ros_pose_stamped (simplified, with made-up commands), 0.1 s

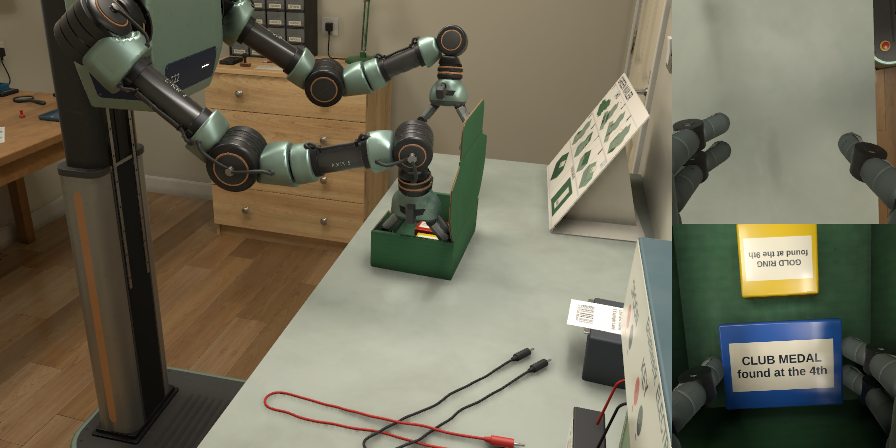R 626 -105 23, 5 22 -97, 99 -11 3, 84, tips 0 -52 146, 12 49 147, -12 49 147. L 620 308 119, 1 -23 -97, -98 20 -6, 81, tips 0 50 145, 12 -48 147, -12 -48 146. Base. Camera 774 -1270 601, -24 88 -41, 97 26 0
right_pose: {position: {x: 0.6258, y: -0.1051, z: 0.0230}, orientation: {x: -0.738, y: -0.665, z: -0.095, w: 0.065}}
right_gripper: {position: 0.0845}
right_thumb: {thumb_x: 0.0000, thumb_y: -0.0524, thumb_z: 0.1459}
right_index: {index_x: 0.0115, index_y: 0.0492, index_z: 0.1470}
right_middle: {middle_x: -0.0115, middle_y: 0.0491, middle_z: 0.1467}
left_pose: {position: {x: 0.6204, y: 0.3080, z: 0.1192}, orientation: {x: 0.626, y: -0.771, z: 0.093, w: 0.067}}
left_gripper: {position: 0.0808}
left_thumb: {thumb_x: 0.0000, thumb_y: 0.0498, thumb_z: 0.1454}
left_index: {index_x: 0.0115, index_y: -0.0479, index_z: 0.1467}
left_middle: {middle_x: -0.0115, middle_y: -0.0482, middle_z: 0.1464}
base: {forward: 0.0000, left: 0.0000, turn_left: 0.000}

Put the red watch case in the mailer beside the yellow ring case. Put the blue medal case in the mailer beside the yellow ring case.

right_pose: {position: {x: 0.6255, y: -0.1051, z: 0.0217}, orientation: {x: -0.738, y: -0.665, z: -0.096, w: 0.063}}
right_gripper: {position: 0.0860}
right_thumb: {thumb_x: 0.0000, thumb_y: -0.0539, thumb_z: 0.1459}
right_index: {index_x: 0.0115, index_y: 0.0507, index_z: 0.1470}
right_middle: {middle_x: -0.0115, middle_y: 0.0506, middle_z: 0.1467}
left_pose: {position: {x: 0.6206, y: 0.3080, z: 0.1191}, orientation: {x: 0.626, y: -0.771, z: 0.092, w: 0.066}}
left_gripper: {position: 0.0809}
left_thumb: {thumb_x: 0.0000, thumb_y: 0.0495, thumb_z: 0.1454}
left_index: {index_x: 0.0115, index_y: -0.0477, index_z: 0.1467}
left_middle: {middle_x: -0.0115, middle_y: -0.0480, middle_z: 0.1463}
base: {forward: 0.0000, left: -0.0001, turn_left: 0.000}
